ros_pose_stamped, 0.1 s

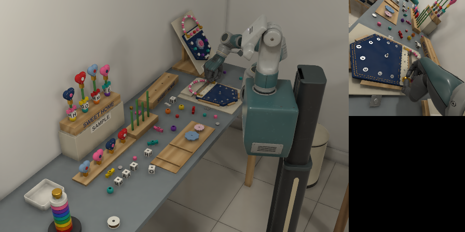R 218 -651 34, 1 1 -100, 72 69 1, 0, tips 18 35 105, 19 56 105, 6 44 74, -10 40 66, -21 39 60. Base. Camera 224 1274 1155, 8 -82 -57, -100 -10 0
pose: {position: {x: 0.2175, y: -0.6509, z: 0.0342}, orientation: {x: 0.392, y: 0.920, z: 0.005, w: 0.004}}
gripper: {position: 0.0000}
thumb: {thumb_x: 0.0175, thumb_y: 0.0348, thumb_z: 0.1048}
index: {index_x: 0.0192, index_y: 0.0560, index_z: 0.1054}
middle: {middle_x: 0.0064, middle_y: 0.0436, middle_z: 0.0741}
ring: {ring_x: -0.0099, ring_y: 0.0401, ring_z: 0.0662}
little: {little_x: -0.0211, little_y: 0.0391, little_z: 0.0597}
base: {forward: 0.0000, left: 0.0000, turn_left: 0.000}

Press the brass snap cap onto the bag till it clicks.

pose: {position: {x: 0.2149, y: -0.6512, z: 0.0164}, orientation: {x: 0.391, y: 0.920, z: 0.002, w: -0.002}}
thumb: {thumb_x: 0.0175, thumb_y: 0.0372, thumb_z: 0.1041}
index: {index_x: 0.0191, index_y: 0.0538, index_z: 0.1065}
middle: {middle_x: 0.0064, middle_y: 0.0436, middle_z: 0.0717}
ring: {ring_x: -0.0099, ring_y: 0.0401, ring_z: 0.0637}
little: {little_x: -0.0211, little_y: 0.0391, little_z: 0.0577}
base: {forward: -0.0001, left: 0.0000, turn_left: -0.001}
